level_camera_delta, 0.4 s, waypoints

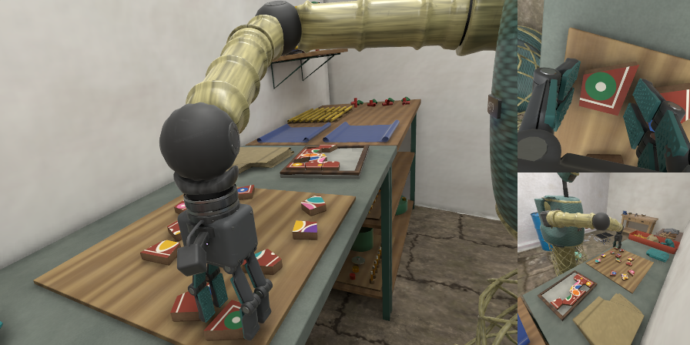R -75 301 350, 0 100 0, -85 0 53, 61. Base. Camera 344, -4 31 95, 99 13 0

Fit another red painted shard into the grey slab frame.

R500500500500501501477 B500500500
